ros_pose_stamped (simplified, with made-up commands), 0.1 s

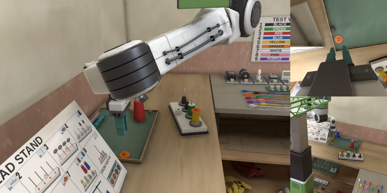R 673 -2 120, 0 0 -100, 0 -100 0, 26. Base. Camera 426 712 548, 20 -90 -38, -98 -20 -4
pose: {position: {x: 0.6728, y: -0.0018, z: 0.1203}, orientation: {x: -1.000, y: 0.001, z: -0.001, w: 0.002}}
gripper: {position: 0.0257}
base: {forward: 0.0000, left: 0.0000, turn_left: 0.000}

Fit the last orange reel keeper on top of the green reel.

pose: {position: {x: 0.6730, y: -0.0017, z: 0.0760}, orientation: {x: -1.000, y: 0.001, z: -0.001, w: 0.001}}
base: {forward: -0.0001, left: 0.0000, turn_left: 0.000}
